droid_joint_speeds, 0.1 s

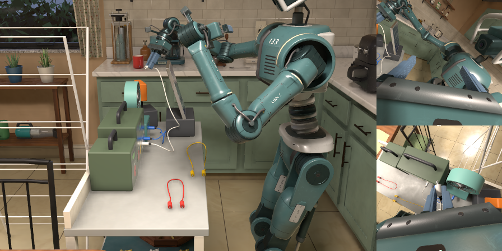R joints 64 53 -38 86 -102 85 -13, 586 -324 1159, 47 33 -82, 58 -82 0, 14. L joints 51 34 -10 110 -44 88 -9, 334 121 1335, -37 -92 -13, -88 30 38, 110. Torso joints 487. Base. Camera 423 1529 1494, 0 -95 -31, -100 0 0

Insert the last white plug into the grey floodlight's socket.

[0.01, -0.01, 0.00, 0.00, -0.01, 0.00, 0.01, 1.00, -0.01, 0.01, 0.01, -0.01, 0.01, 0.01, -0.01, 0.00, 0.000, 0.000, -0.162, 0.00]
